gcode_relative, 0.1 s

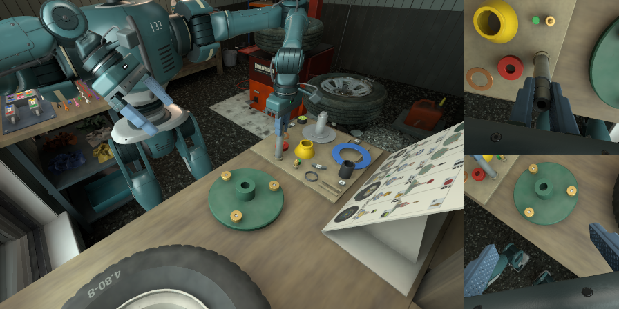R 328 -50 291, 33 43 -84, 78 -63 -1, 110. L 392 280 130, 0 0 -100, 10 -99 0, 18. Base. Camera 767 -158 526, -63 41 -66, 59 80 -6

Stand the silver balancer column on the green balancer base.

T2 G91 G1 X3.0 Y-8.8 Z11.1 A0.0 B0.0 C0.0 S11.8
